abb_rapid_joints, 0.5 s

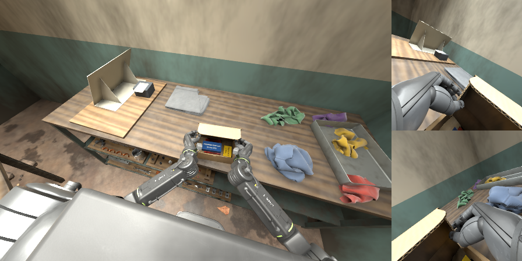R joints 5 23 -45 111 -45 -61 146, 511 -93 953, 79 48 -39, 53 -85 1, 3, tips 13 31 104, 17 48 107, 3 45 105, -11 43 102, -23 40 92. L joints -1 19 -40 112 -50 -60 144, 498 104 950, 82 -43 -38, -47 -88 -1, 5, tips 12 -33 104, 19 -52 107, 3 -49 106, -11 -50 102, -23 -42 91. Torso joints 826. Base. Head 15 53. Camera 124 19 1488, 59 15 -80, 25 -97 0
T_ROB_R: MoveAbsJ [5.3,23.1,-44.9,110.9,-44.9,-61.2,146.1], vmax, fine, tool0;
T_ROB_R: g_MoveTo 2.6;
T_ROB_R: Set_thumb [12.7,31.3,103.8];
T_ROB_R: Set_index [16.9,47.8,107.0];
T_ROB_R: Set_middle [3.0,45.2,105.5];
T_ROB_R: Set_ring [-10.7,43.3,101.7];
T_ROB_R: Set_little [-22.9,39.9,92.2];
T_ROB_L: MoveAbsJ [-1.1,18.9,-39.5,112.0,-50.3,-59.9,144.3], vmax, fine, tool0;
T_ROB_L: g_MoveTo 5.3;
T_ROB_L: Set_thumb [12.2,-32.9,104.0];
T_ROB_L: Set_index [18.9,-52.2,106.8];
T_ROB_L: Set_middle [2.7,-49.3,106.5];
T_ROB_L: Set_ring [-10.6,-50.4,102.0];
T_ROB_L: Set_little [-23.3,-42.2,91.3];
Set_torso [825.7];
Set_base [0.0,0.0,0.0];
Set_head [14.5,52.6];

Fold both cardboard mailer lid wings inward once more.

T_ROB_R: MoveAbsJ [1.0,27.9,-47.1,107.4,-50.6,-52.1,155.8], vmax, fine, tool0;
T_ROB_R: g_MoveTo 0.0;
T_ROB_R: Set_thumb [13.1,40.4,100.8];
T_ROB_R: Set_index [16.4,34.3,102.9];
T_ROB_R: Set_middle [3.2,42.5,104.3];
T_ROB_R: Set_ring [-10.6,43.1,101.6];
T_ROB_R: Set_little [-23.0,39.8,92.2];
T_ROB_L: MoveAbsJ [-5.1,25.6,-41.3,109.0,-52.8,-48.4,152.8], vmax, fine, tool0;
T_ROB_L: g_MoveTo 0.0;
T_ROB_L: Set_thumb [13.1,-42.3,100.9];
T_ROB_L: Set_index [17.1,-38.9,102.4];
T_ROB_L: Set_middle [3.4,-41.2,102.9];
T_ROB_L: Set_ring [-10.6,-50.3,102.0];
T_ROB_L: Set_little [-23.3,-42.1,91.2];
Set_base [0.0,-0.1,0.0];
